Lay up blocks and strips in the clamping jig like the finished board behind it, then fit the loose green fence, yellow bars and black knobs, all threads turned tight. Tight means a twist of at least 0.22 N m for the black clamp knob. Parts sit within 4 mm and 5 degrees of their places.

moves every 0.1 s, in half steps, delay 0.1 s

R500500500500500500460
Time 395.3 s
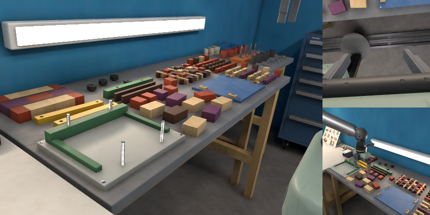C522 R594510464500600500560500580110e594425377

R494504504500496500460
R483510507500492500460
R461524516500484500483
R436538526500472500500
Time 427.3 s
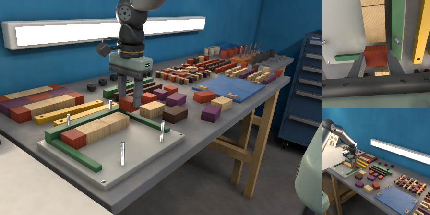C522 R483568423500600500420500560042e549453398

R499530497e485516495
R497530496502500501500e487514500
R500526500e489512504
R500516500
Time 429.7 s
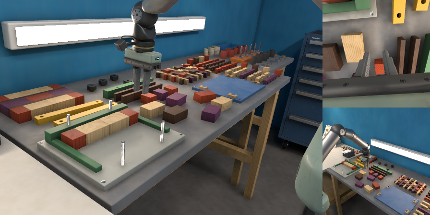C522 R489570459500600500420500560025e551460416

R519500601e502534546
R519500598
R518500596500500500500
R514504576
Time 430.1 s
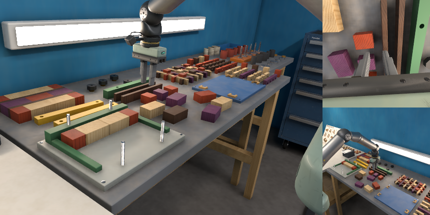C522 R493570482500600500420500560025e552467426

R509510549
R504510524
R500504509
R499500502
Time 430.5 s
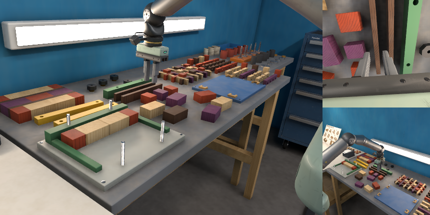C522 R495572491500600500420500560025e553474433

hold
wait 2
R500510500
R500522500
R500534500
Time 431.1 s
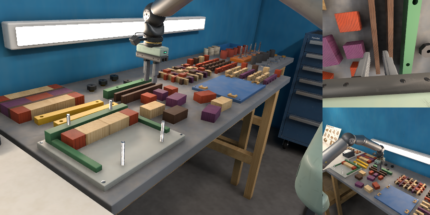C522 R495573491500600500420500560025e552474434

R501538498501500498500
R500530500
R500518500
R500506500
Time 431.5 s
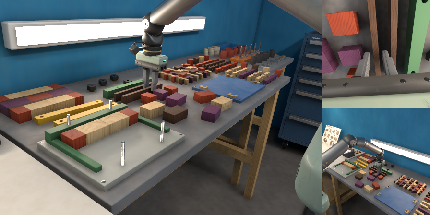C522 R495580491500600500420500560025e551478435

hold
hold
hold
R500500500500500500475
hold
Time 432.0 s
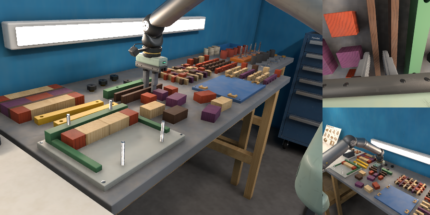C522 R495581491500600500420500560025e551478435

hold
hold
R500498500
R500490500
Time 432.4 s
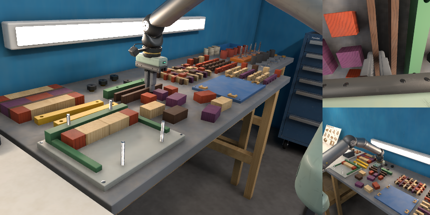C522 R495581491500600500420500560011e551478435

R500476496
R497450479
R494430462
R492424440
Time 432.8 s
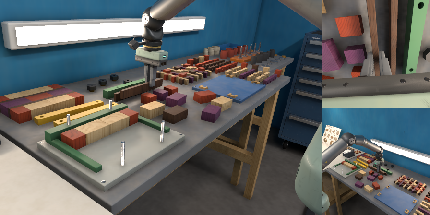C522 R494573488500600501420500561011e552474433

R490434421
R488454412
R488476412
R487492413
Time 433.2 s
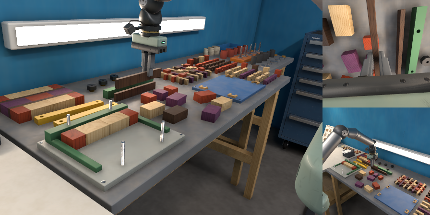C522 R492561471500600501420500560011e554460422

R488498412
R488500412e495476451
R488498412
R486498411
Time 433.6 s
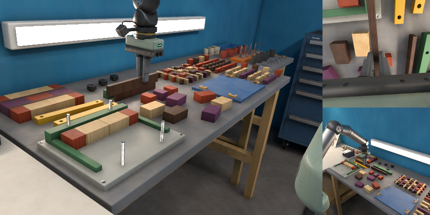C522 R489560451500600501420500560011e554454411

R487500413
R488500412
R488500412
R488500412
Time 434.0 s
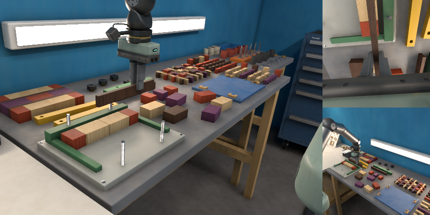C522 R487560431500600501420500560011e554449401

R487500413
R488506416
R490514426
R492524447
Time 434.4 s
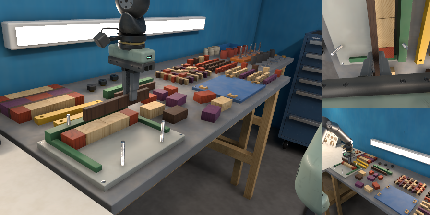C522 R484561412500600501420500560011e553447393

R495532469497500501500
R498530486
R499518497
R500506500
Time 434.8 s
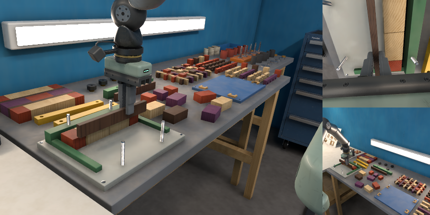C522 R483567406500600500420500561011e550450390

hold
R500500500
hold
R500502500
R497510501502500501500
R497520501
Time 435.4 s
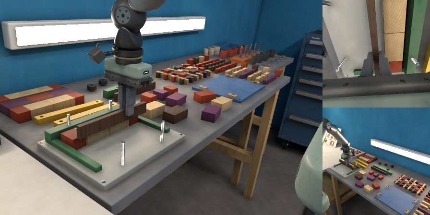C522 R483568406500600499420500561011e550450390

R497526501e486514493
R499530502e485516495
R500530500e486514502
R502526501
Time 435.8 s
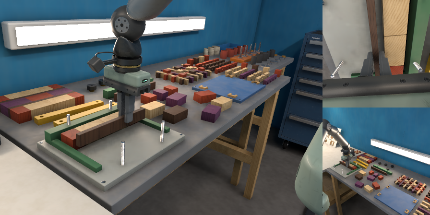C522 R482573406500600500420500561011e547453390

R500516500
R500510500
hold
hold
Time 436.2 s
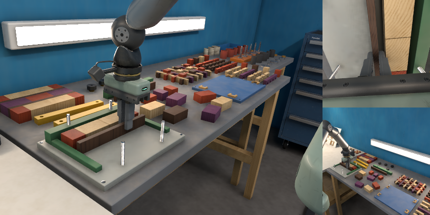C522 R482577406500600501420500561011e545455390

R500502500500500500510
R500502500500500500504
R500500500
R500484500
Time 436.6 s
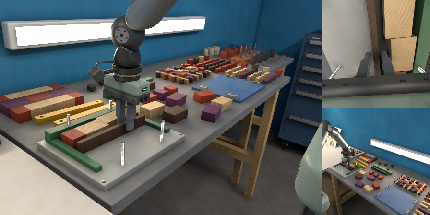C522 R482577406500600501420500561016e545455390

R502470501
R509468504500498500500
R522474515
R547484532500496500500
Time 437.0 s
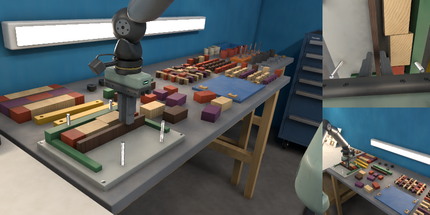C522 R483572407500600501420499560015e548452390

R570494548500494500540
R583500554500492500540
R587502558498492499525
R589500559498492499500
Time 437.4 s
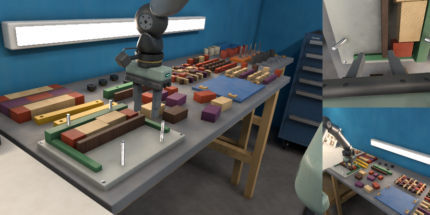C522 R495570415500600501418499557047e556446395

R589500559500492500500
R587500558500492500500
R587500558501492498500
R589500559501492498500e540484522
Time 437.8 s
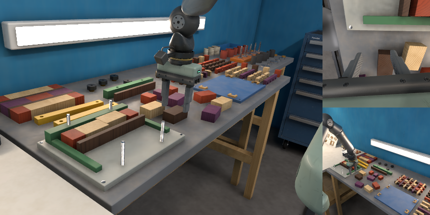C522 R517571429499600500414499551057e566441403

R587500558500492500500
R585500558500494500500
R579500552500494500500
R557506537501494498500
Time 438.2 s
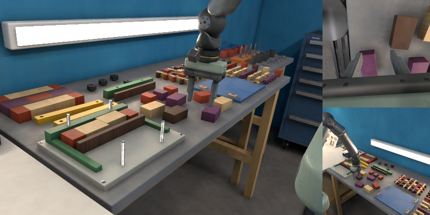C522 R536571443499600500411499546057e576437409

R533510523
R513508509
R505502503500500500500
hold
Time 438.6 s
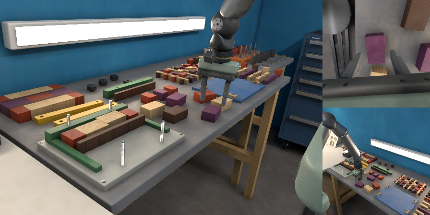C522 R545572448500600500410500544057e580437413

hold
R498500499
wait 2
R498500499
hold
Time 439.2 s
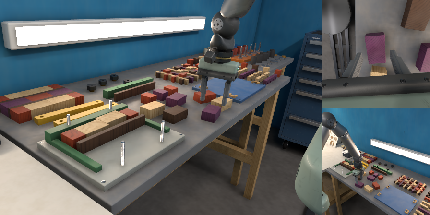C522 R545572448500600500410500544057e580437413

hold
hold
R500512500
R500522500
R500532500498500499500
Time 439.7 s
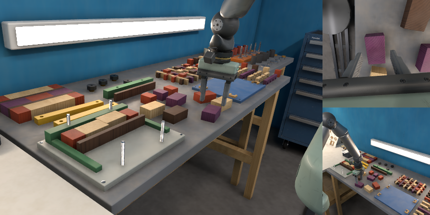C522 R545573448500600500410500544057e579438413

R503538499
R502532501
R500518500
hold
